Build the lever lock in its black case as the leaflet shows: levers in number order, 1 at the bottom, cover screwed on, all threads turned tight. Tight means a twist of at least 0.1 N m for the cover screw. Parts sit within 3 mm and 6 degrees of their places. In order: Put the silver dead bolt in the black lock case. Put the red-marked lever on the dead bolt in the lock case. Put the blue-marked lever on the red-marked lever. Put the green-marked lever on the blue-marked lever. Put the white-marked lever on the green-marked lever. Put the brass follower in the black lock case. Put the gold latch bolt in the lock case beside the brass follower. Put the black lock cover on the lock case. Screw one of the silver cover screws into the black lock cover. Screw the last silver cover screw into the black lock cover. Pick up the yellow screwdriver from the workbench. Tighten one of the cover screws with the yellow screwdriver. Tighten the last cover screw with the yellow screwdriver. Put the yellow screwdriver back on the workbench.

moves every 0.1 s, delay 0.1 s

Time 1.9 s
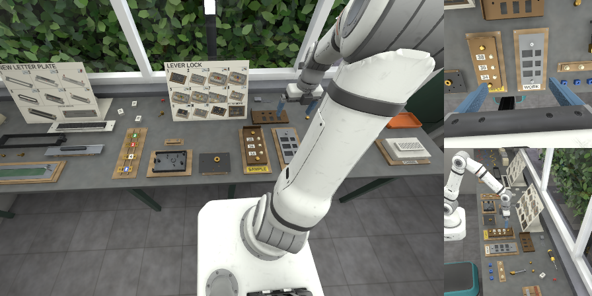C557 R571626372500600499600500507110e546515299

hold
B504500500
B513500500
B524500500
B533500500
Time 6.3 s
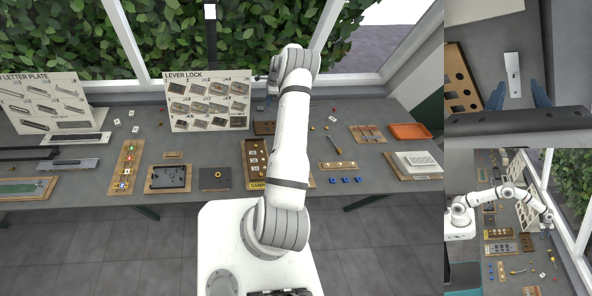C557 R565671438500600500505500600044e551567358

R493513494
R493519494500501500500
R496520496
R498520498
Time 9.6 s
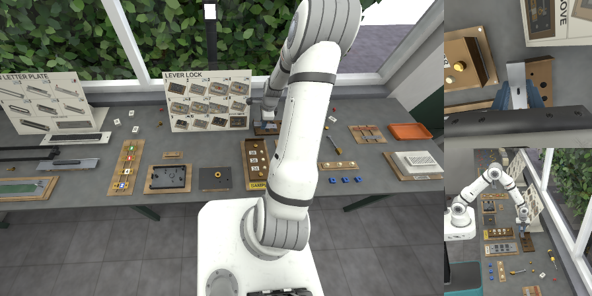C557 R549667389501600501504499600029e544534334

R451499471
R450499472
R451499472500499501500
R451500472
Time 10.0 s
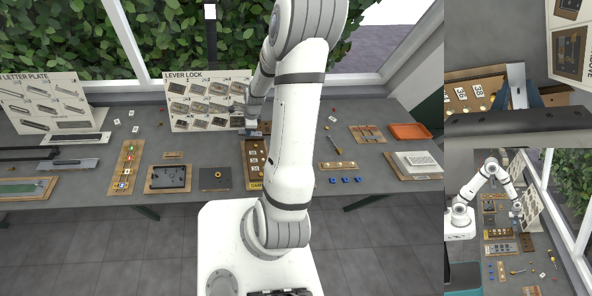C557 R529667377500600500503500600029e533529329

R450499472500499500500
R450499472500499500500
R450499472
R451499472499499501500
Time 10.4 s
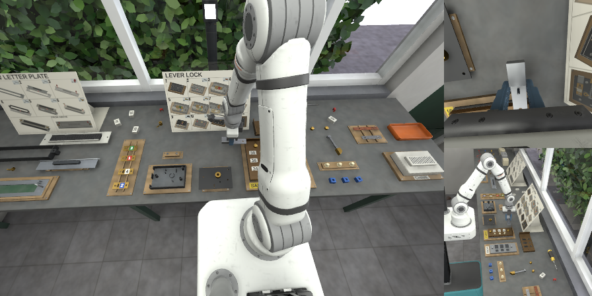C557 R509667365501600501501499600029e522526323

R450499473
R450500472499499501500
R450500472500499501500
R450499472500498501500
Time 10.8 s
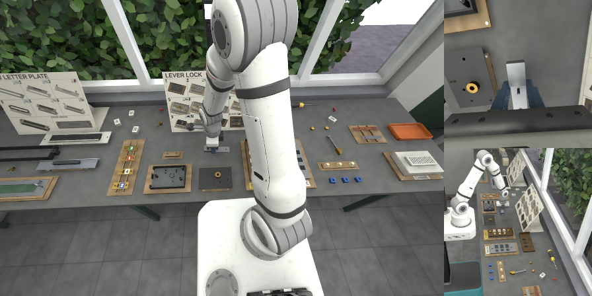C557 R489667354500600500500500600029e510525317

R450499472
R450499472
R450499472
R450499472499499500500
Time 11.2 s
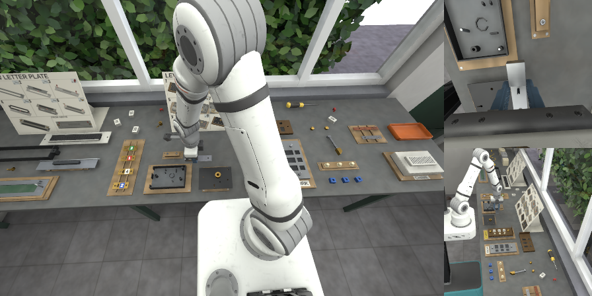C557 R468667342500600501498499600029e499526310

R449500472
R449500472500499501500
R450499472500499501500
R453500474
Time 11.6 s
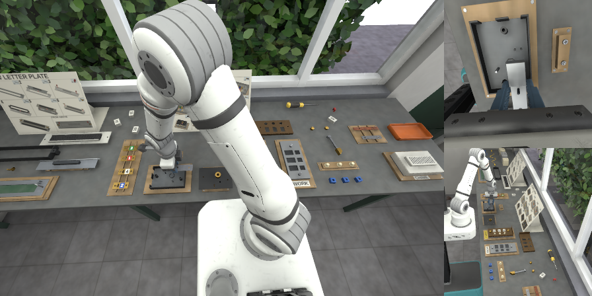C557 R448667330500600501497499600029e489528303

R458502478499499501500
R471507485
R484510492
R494510497500500500500
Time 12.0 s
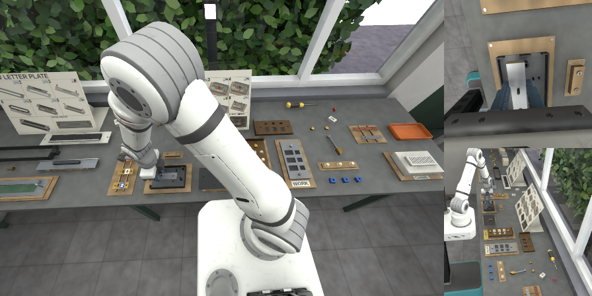C557 R434669322500600500496500600029e480532298

R498507500
R500504500
hold
hold
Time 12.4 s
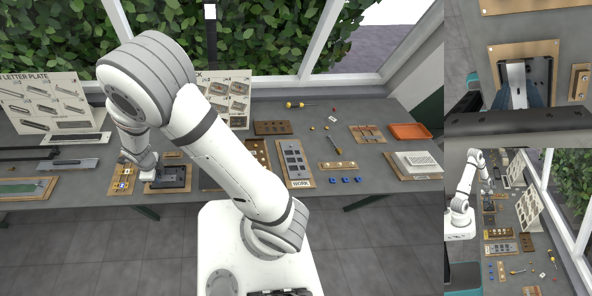C557 R433672321500600500496500600029e477534299

hold
R498499498500500501500
R497501496
R498503496
R499505498
R500508500
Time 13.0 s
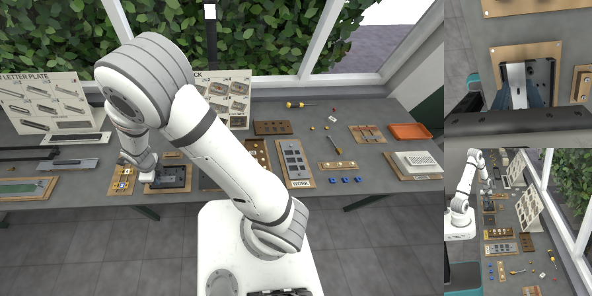C557 R432673320499600500496500600029e476535299

R500510500
R500510500
R500509500
R500507500
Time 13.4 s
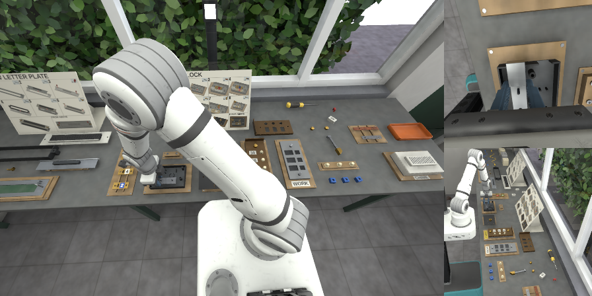C557 R432677320500600500496500600029e474537300

R500505500
R500502500
hold
hold
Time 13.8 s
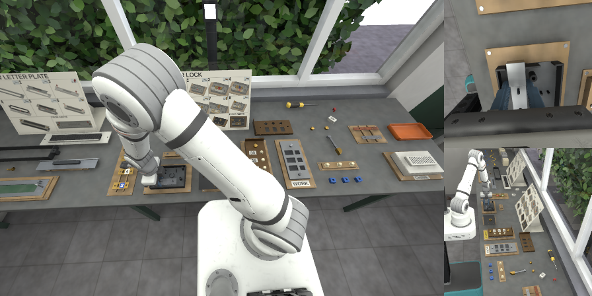C557 R432679320500600500496500600029e472539300

R500500500501500500510
R500500500501500500504
R500495500
R500487500499500501500
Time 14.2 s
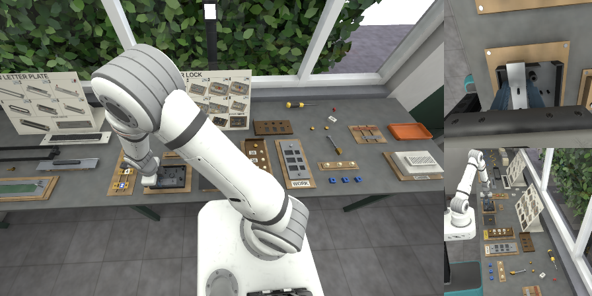C557 R432679320500600501496499600034e472538300

R500477500499500500512
R500468501
R489469507
R474479517
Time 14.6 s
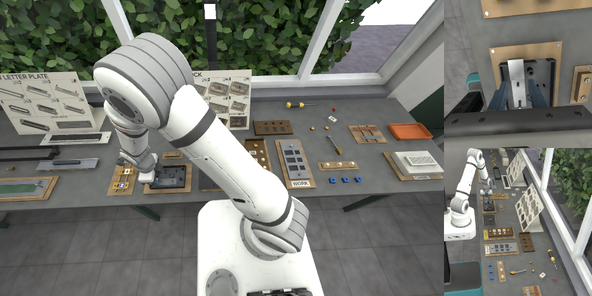C557 R432671320500600500496500600040e477534298

R460491526
R455498530
R455499530
R455499530
